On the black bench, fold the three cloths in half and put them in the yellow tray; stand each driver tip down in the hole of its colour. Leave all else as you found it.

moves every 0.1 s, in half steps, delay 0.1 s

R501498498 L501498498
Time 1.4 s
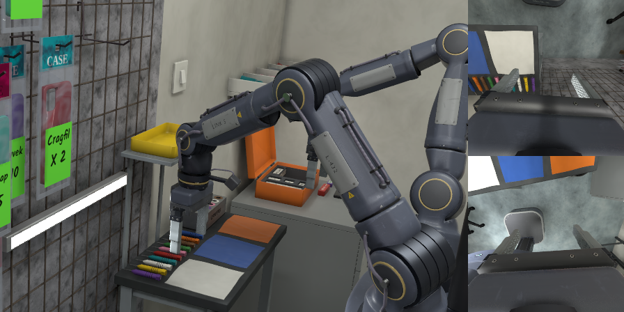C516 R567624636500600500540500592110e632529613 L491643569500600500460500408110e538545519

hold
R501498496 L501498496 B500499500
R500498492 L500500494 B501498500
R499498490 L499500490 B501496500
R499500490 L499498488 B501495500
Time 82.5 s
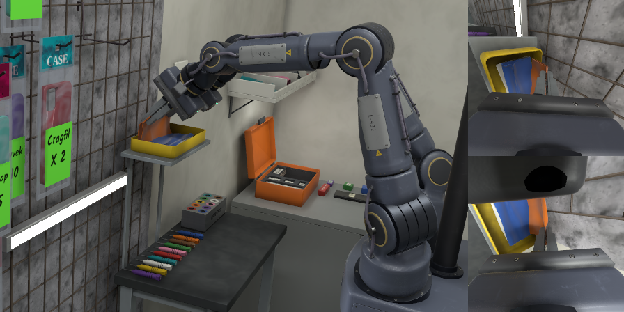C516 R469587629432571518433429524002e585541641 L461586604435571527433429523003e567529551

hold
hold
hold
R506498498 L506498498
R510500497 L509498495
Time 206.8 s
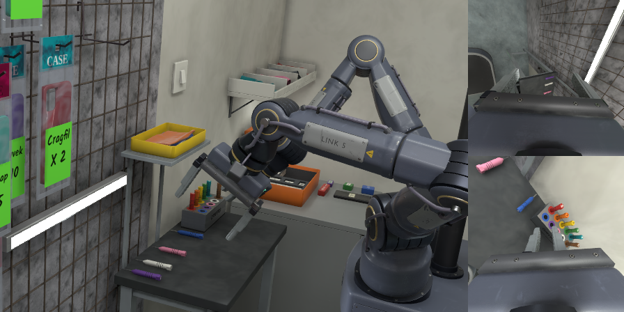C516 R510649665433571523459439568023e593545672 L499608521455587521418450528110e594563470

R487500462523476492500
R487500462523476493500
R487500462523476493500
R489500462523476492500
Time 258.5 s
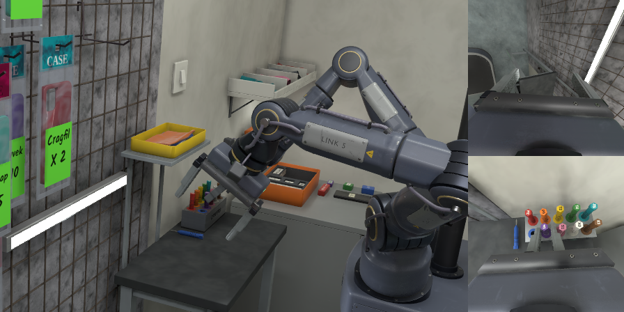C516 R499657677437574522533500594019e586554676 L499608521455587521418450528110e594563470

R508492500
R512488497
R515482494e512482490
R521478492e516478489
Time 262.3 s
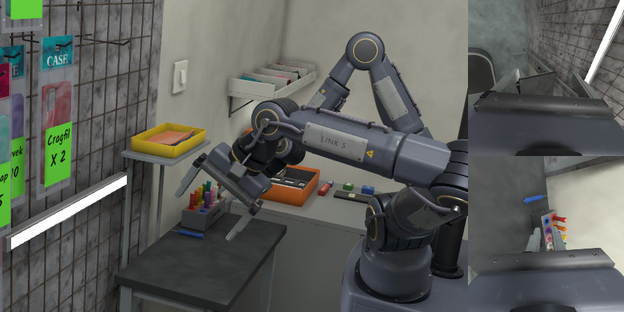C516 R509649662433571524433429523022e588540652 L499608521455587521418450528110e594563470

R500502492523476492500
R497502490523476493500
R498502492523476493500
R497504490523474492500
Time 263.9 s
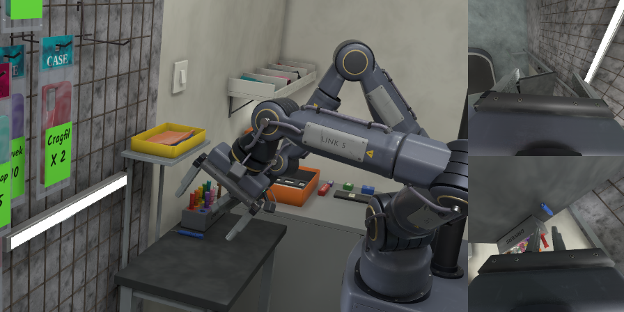C516 R505657654433571523439466428022e579545639 L499608521455587521418450528110e594563470

R492522494523476493500e479518500
R485532498523474493500e471530508
R479540500521476492500e467538509
R476542503519478493500e467540507
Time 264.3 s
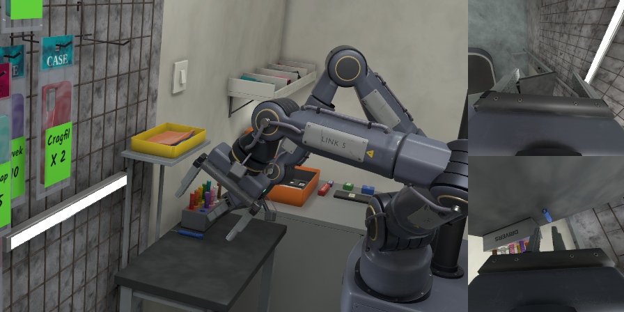C516 R502662652433571523453483414022e574550639 L499608521455587521418450528110e594563470

R478536502513482496500e471536508
R484526502510488497500e478528510
R492514502506494498500e488516510
R498506501e495508505
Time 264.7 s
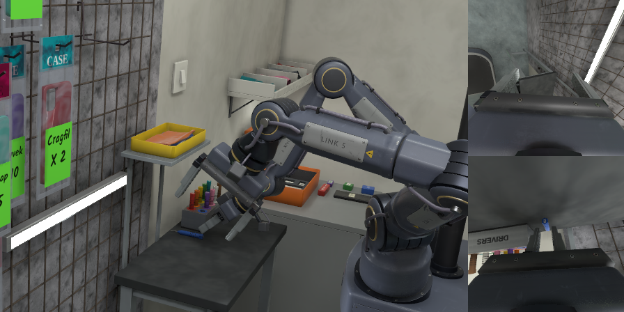C516 R497670652433571522464494407022e568557640 L499608521455587521418450528110e594563470

Re498502501
hold
hold
R501500502502498499500
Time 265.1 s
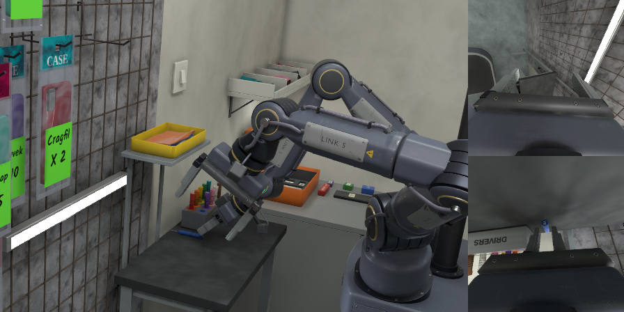C516 R497671653433571522465496406022e567558641 L499608521455587521418450528110e594563470

R499502502504496499500
R495506504504494499500
R493510506504494499500e493512512
R491512507e492514517
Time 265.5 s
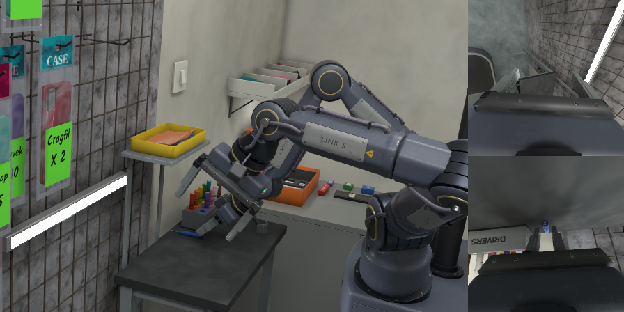C516 R496672653433571522467498406022e567559641 L499608521455587521418450528110e594563470

R489510505e491516513
R491510505e492512508
R494506502e495510504
R498502501
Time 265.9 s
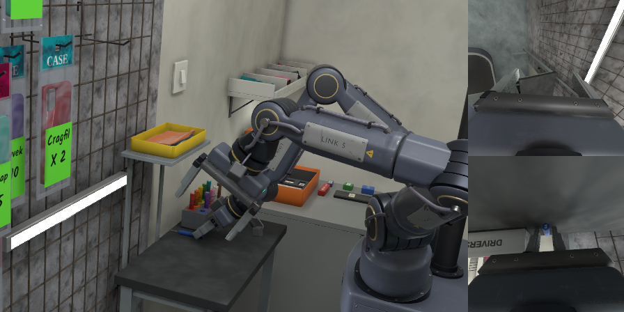C516 R493675654433571522469500405022e565562644 L499608521455587521418450528110e594563470

hold
hold
R502498501500500500497
hold
R502498501
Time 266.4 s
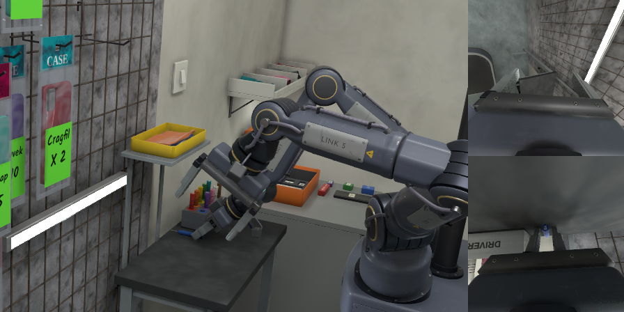C516 R493676654433571522469500405022e564563644 L499608521455587521418450528110e594563470

R502498501500500500497
hold
R502498501500500500497
hold
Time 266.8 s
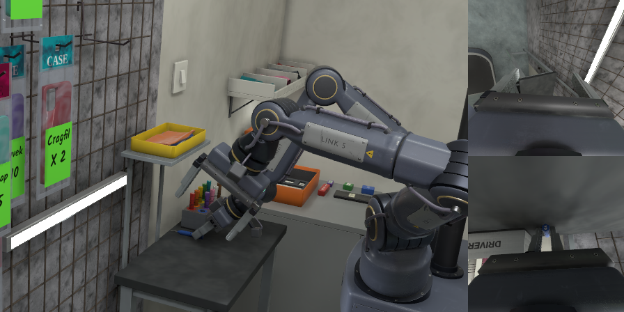C516 R493675654433571522469500405016e565563644 L499608521455587521418450528110e594563470

R502498501500500500497
hold
R502498499500500500497
hold
hold
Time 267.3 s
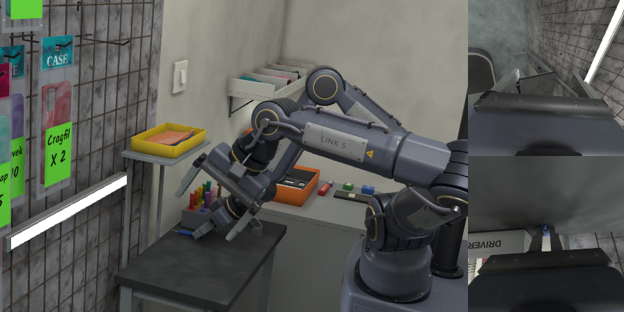C516 R493675654433571522469500405014e565562643 L499608521455587521418450528110e594563470

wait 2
R506488498
R512474497
R517464493501502502500
R519458493499506502500
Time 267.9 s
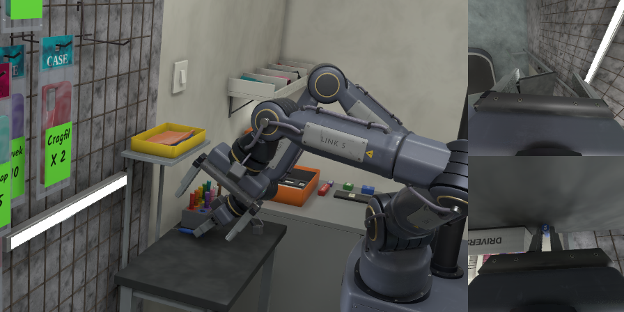C516 R494673654433571522469500405014e566560643 L499608521455587521418450528110e594563470

R523456492488514503500
R526458490481522505500
R528464490477524508500
R528468490476524509500
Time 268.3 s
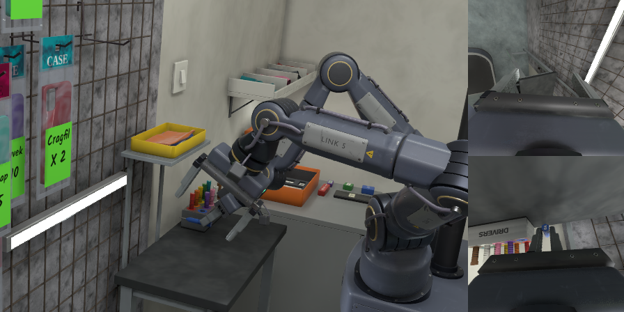C516 R498664651433571523460492409014e572552641 L499608521455587521418450528110e594563470

R527470492476526509500
R524472491477526508500
R523474492477526508500
R521476492476524509500
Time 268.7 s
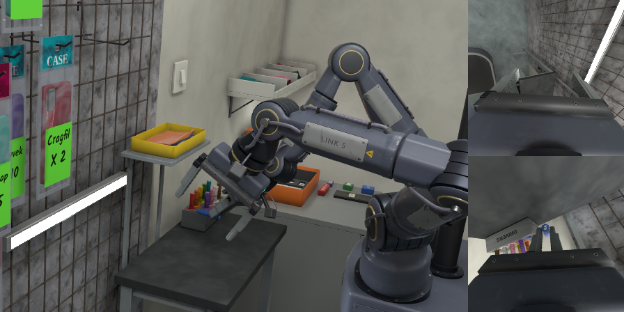C516 R503658650433571523446475419014e578546644 L499608521455587521418450528110e594563470

R516480498476524509500e520486511
R510480499476526509500e517488508
R508482498477524508500
R506480500477526508500
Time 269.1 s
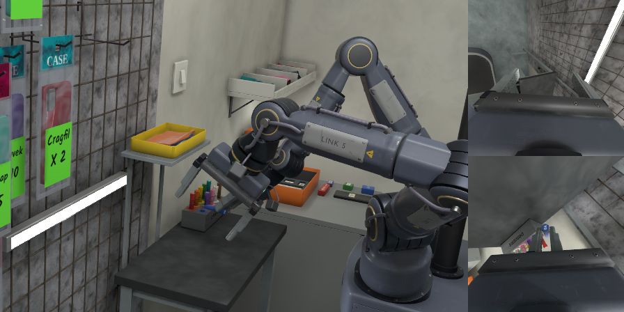C516 R507653648433571523433456439014e583543647 L499608521455587521418450528110e594563470

R505482505477526508500
R504482505476526509500
R505482505476524509500
R505484505476524509500
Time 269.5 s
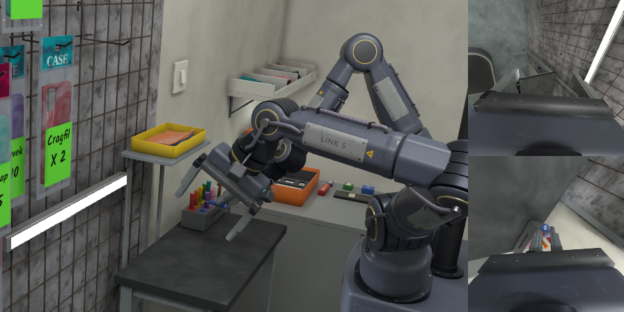C516 R508650649433571523427445459014e586541650 L499608521455587521418450528110e594563470

R506484507476524509500
R507484509476526509500
R507484509477526508500
R507486509477524508500
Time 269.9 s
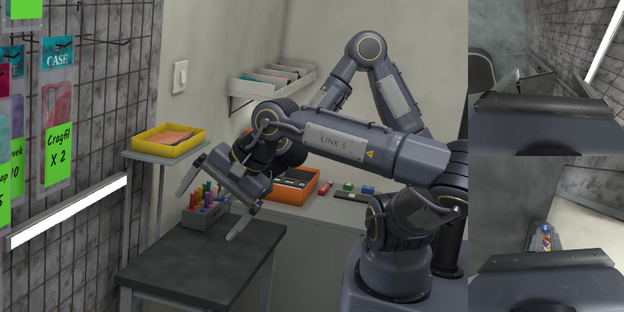C516 R508646650433571523426435485014e589540654 L499608521455587521418450528110e594563470

R507488509477524508500
R507488509477524508500
R507490509476526509500
R507492509476526509500
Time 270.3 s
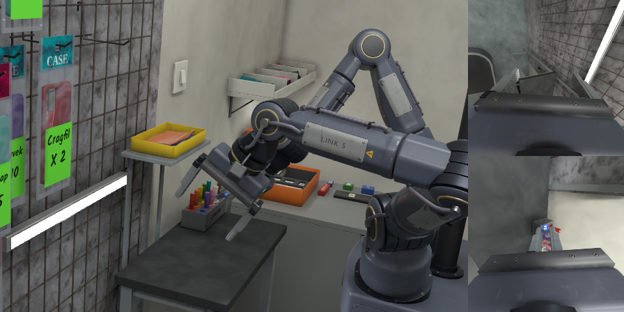C516 R509643652433571523430430514014e592539658 L499608521455587521418450528110e594563470

R505492509476524509500
R505492509477524508500
R505494511477526508500
R505496509476526509500
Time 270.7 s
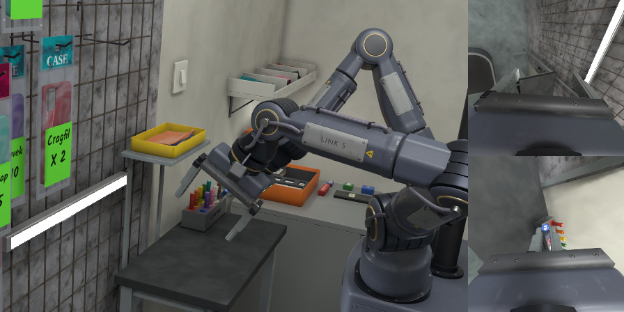C516 R510642653433571523440430540014e594539661 L499608521455587521418450528110e594563470

R503496510476524509500
R501496510477524508500
R497496513477524508500
R496496514476524509500
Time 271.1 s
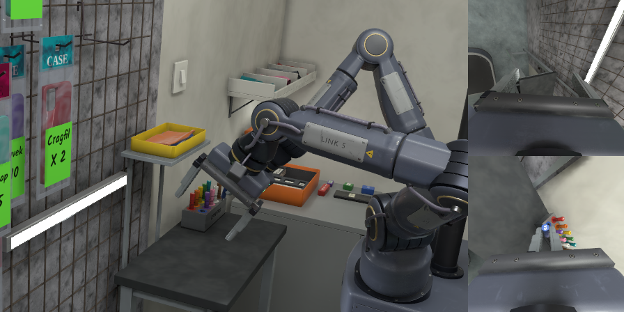C516 R510641655433571523454437562014e595540664 L499608521455587521418450528110e594563470

R496496514476526509500
R494498514477526508500
R492498515477524508500
R490498515476524509500
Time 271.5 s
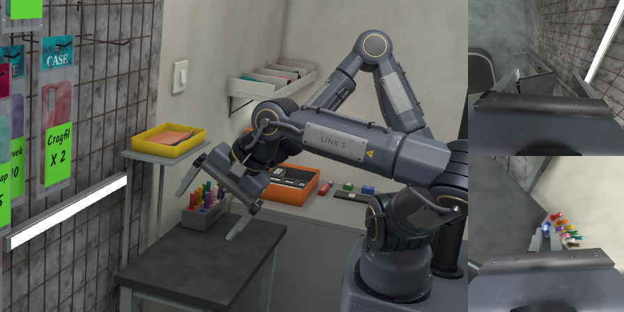C516 R508641658433571523472447580014e595541667 L499608521455587521418450528110e594563470

R490498515476526509500
R488496516477526508500
R486496518477524508500
R486498516476524509500e496506507
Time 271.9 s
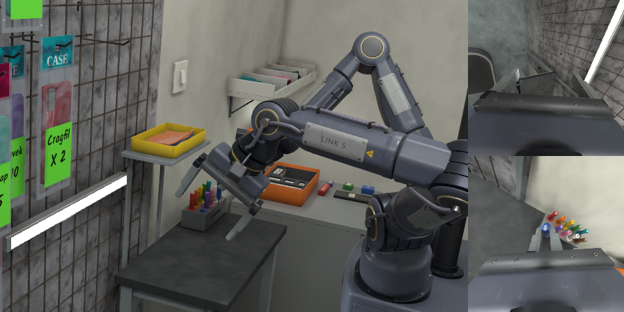C516 R505640662433571523491462592014e595543670 L499608521455587521418450528110e594563470

R486498516476524509500
R484498517477526508500
R485502519477526508500
R483506519477524508500
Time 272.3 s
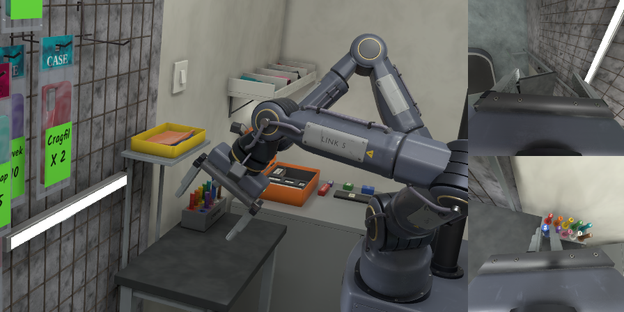C516 R502640665433571523509477597014e594545672 L499608521455587521418450528110e594563470

R481508520479522506500
R482510516481518505500
R487510512487512504500
R492506508492510502500
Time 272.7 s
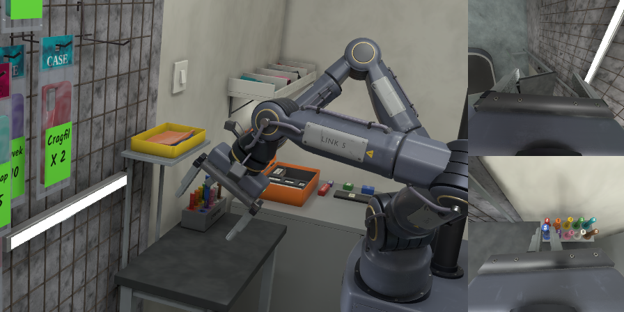C516 R497642669434572523527494596014e591548675 L499608521455587521418450528110e594563470

hold
hold
R502498501
hold
R502500501498500501500
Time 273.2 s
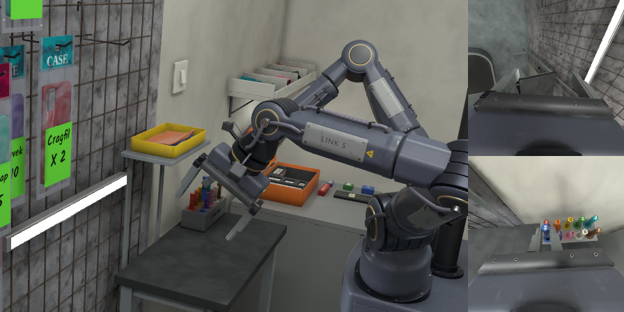C516 R496643670435572523533499595014e590549675 L499608521455587521418450528110e594563470

R502502499
R502506499
R504510501
R504510501498500501500
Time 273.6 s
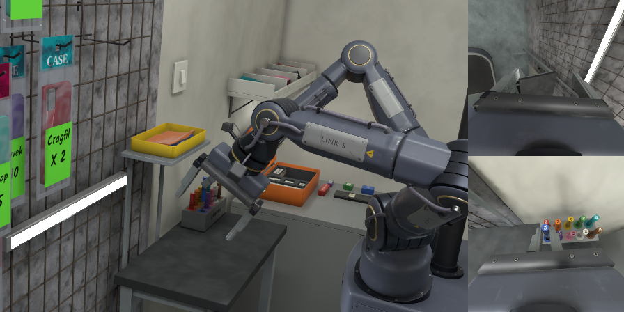C516 R496644670434572522533500595014e590550675 L499608521455587521418450528110e594563470

R502510501
R502510501
R502510501
R502510501
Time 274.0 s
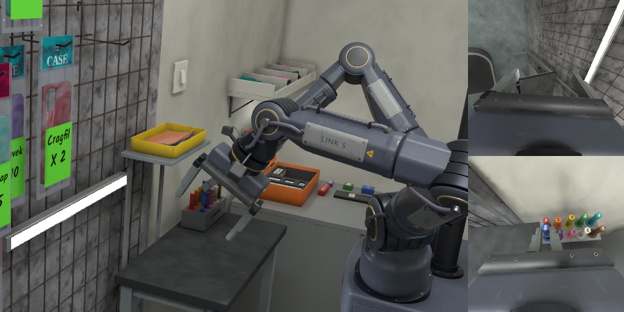C516 R496647670434572522532501595014e589551676 L499608521455587521418450528110e594563470

R502510501
R502510499
R502510499
R502510499
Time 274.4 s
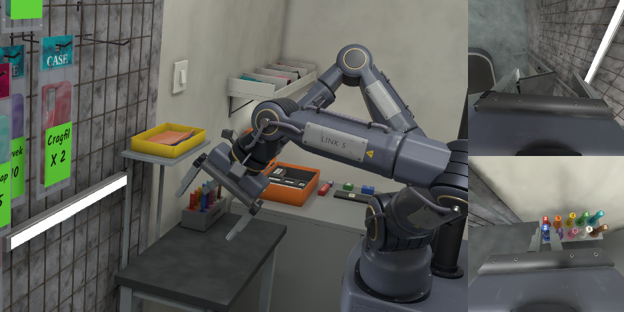C516 R496649670434572522533501595014e588553677 L499608521455587521418450528110e594563470

R502510501
R502510501
R502510501
R502510499
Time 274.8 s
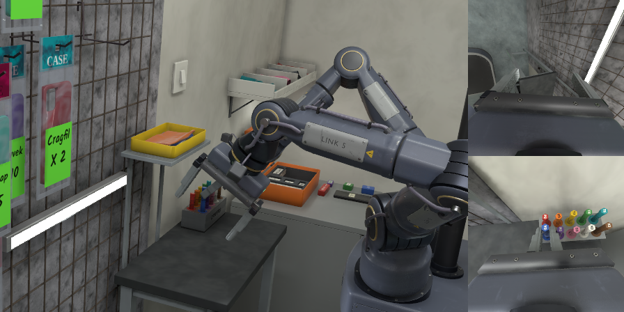C516 R496652670434572522532501595014e586555678 L499608521455587521418450528110e594563470

R502510499
R502510499
R502508501
R502508501
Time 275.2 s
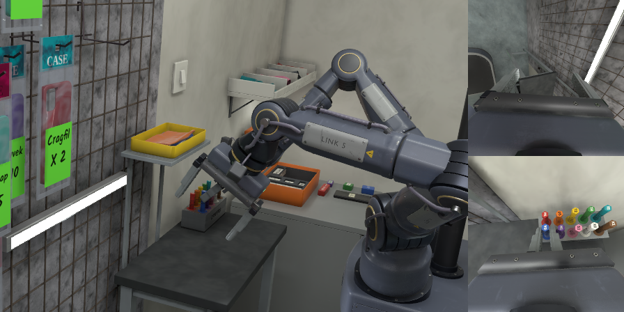C516 R496654670434572522533501595014e585557679 L499608521455587521418450528110e594563470

R502510501
R502508499
R502506499
R502502501
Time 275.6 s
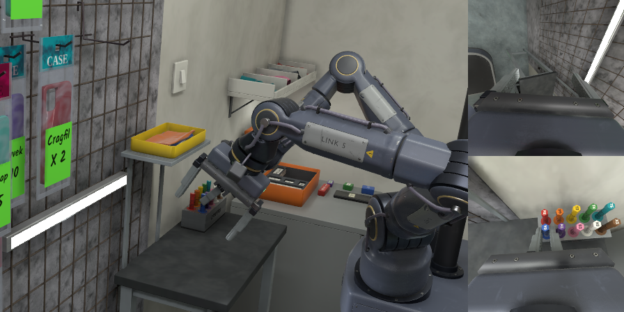C516 R496657670434572522532501595014e584558680 L499608521455587521418450528110e594563470

hold
hold
R502498501501500502506
hold
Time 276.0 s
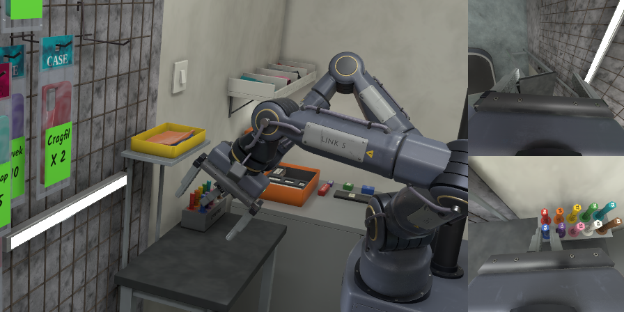C516 R496657670434572522533501595014e584559680 L499608521455587521418450528110e594563470

R502500499500500500500
hold
hold
R504496501
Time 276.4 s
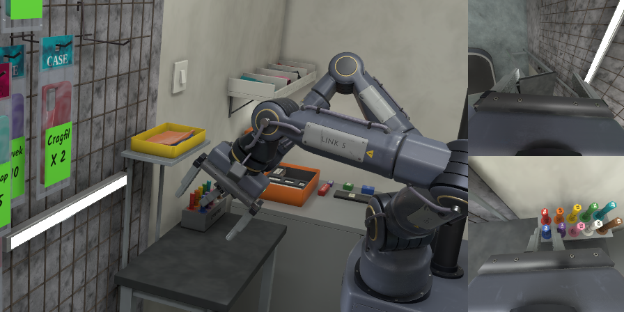C516 R496657670434572522533501595020e584559680 L499608521455587521418450528110e594563470

R508492500
R514486498
R517482495
R523476493
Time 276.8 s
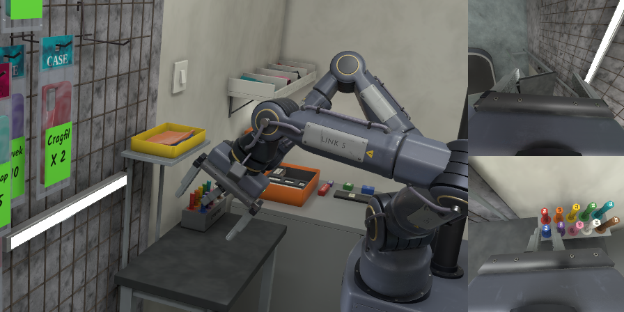C516 R497656670434572522533501595020e585557680 L499608521455587521418450528110e594563470

R528468490500500500510
R538460487
R544454486500500500539
R550448484
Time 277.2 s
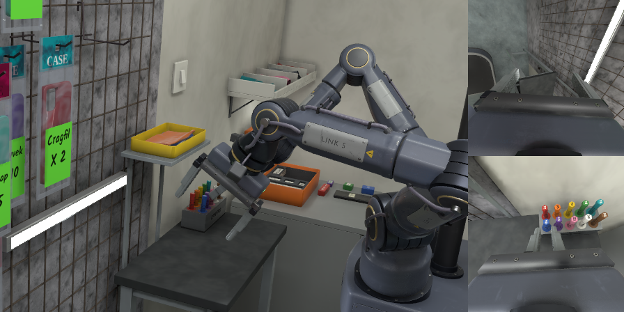C516 R503649667434572522533501595024e591551679 L499608521455587521418450528110e594563470

R553444483500500500540
R553442483500500500537
R553442483500500500540
R548448484500500500528
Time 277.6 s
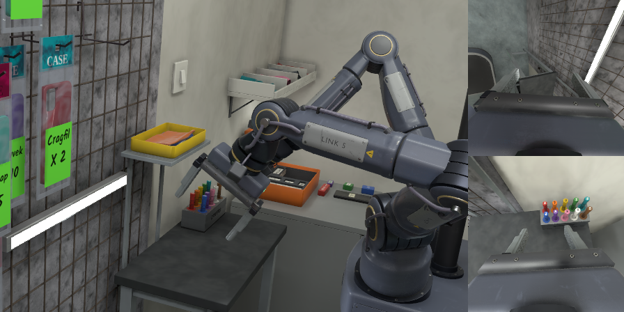C516 R514637664434572522533501595082e604541675 L499608521455587521418450528110e594563470

R542456486
R530468489
R521478494
R512490499
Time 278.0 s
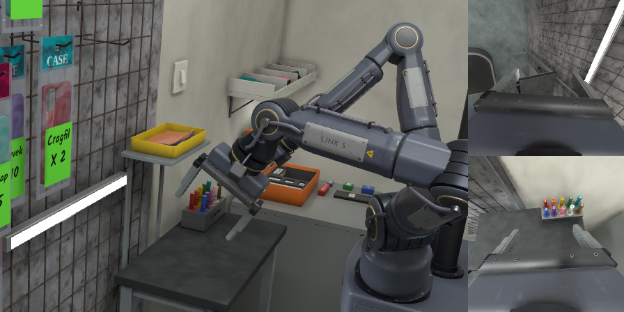C516 R523628661434572522532501595110e616535671 L499608521455587521418450528110e594563470

hold
hold
hold
hold
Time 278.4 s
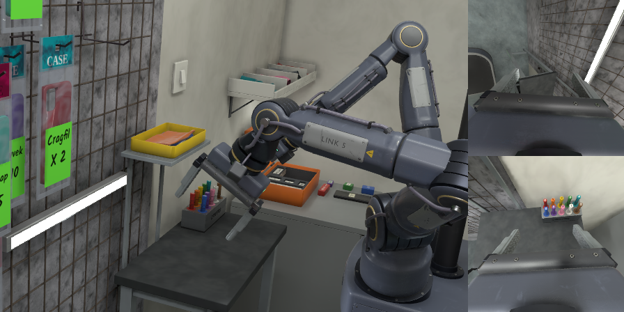C516 R524627661434572522532501595110e618534670 L499608521455587521418450528110e594563470

hold
hold
hold
hold
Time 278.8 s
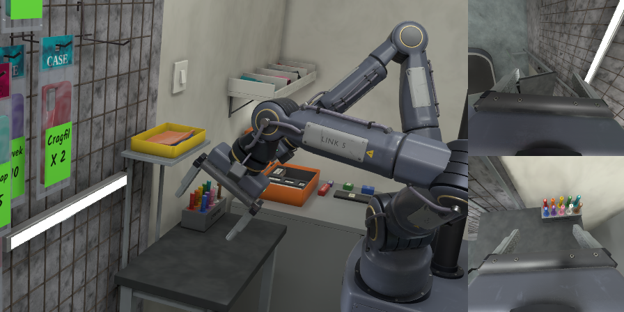C516 R524627661434572522533501595110e618534670 L499608521455587521418450528110e594563470

hold
hold
hold
hold
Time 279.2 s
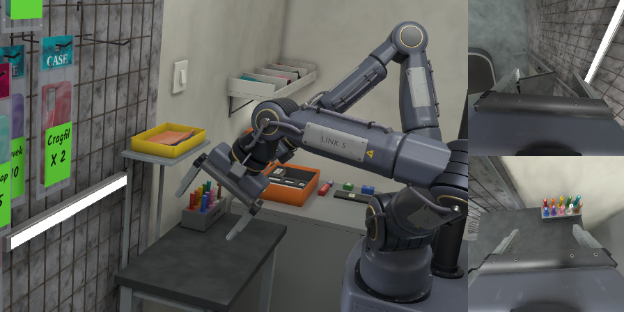C516 R524627661434572522533501595110e618534671 L499608521455587521418450528110e594563470

done
